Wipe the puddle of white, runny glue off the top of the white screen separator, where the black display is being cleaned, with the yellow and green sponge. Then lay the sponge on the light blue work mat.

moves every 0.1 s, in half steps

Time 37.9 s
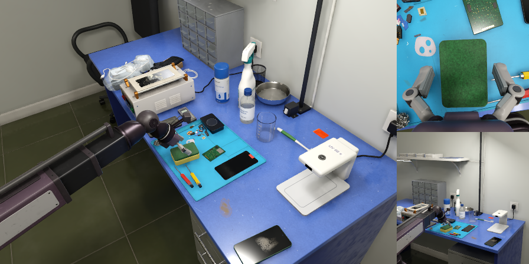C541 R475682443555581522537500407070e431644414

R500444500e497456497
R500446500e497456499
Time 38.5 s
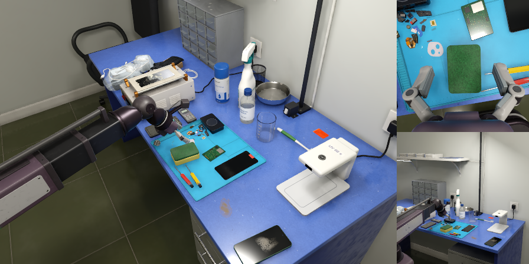C541 R475669442554581522537500407070e431630414

hold
hold
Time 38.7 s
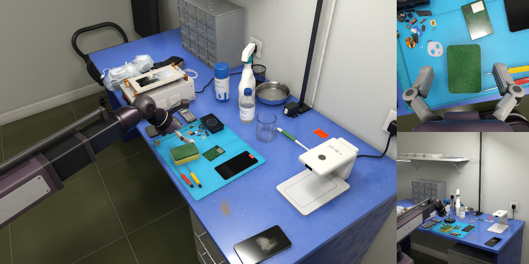C541 R475670443554581522537500407070e432630414

hold
hold
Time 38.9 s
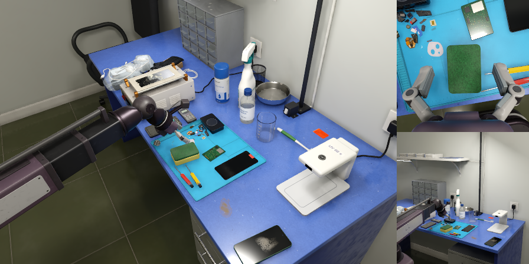C541 R475670443554581522537500407070e432630414

hold
hold
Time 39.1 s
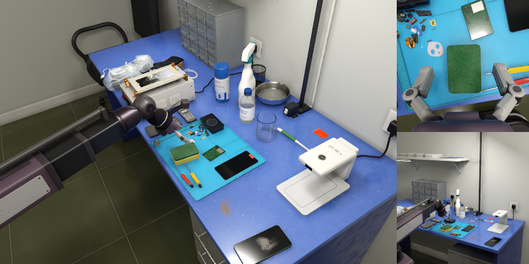C541 R475670442554581522537500407070e432630414

hold
hold
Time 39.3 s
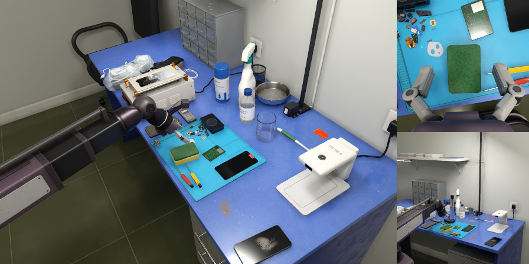C541 R475670442554581522537500407070e432630414

hold
hold
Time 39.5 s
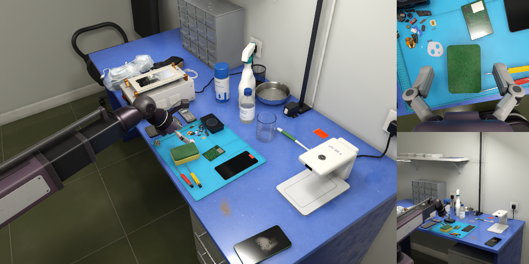C541 R475670442554581522537500407070e431630414

hold
hold
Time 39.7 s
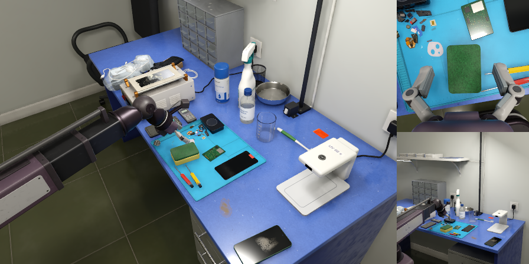C541 R475670442554581522537500407070e431630414

hold
hold
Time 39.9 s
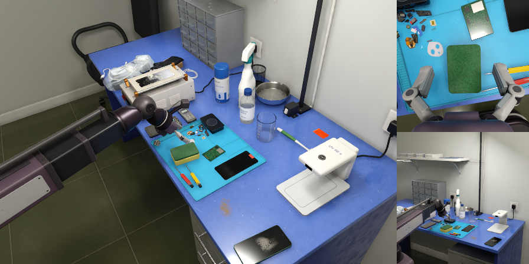C541 R475670442554581522537500407070e431630414

done
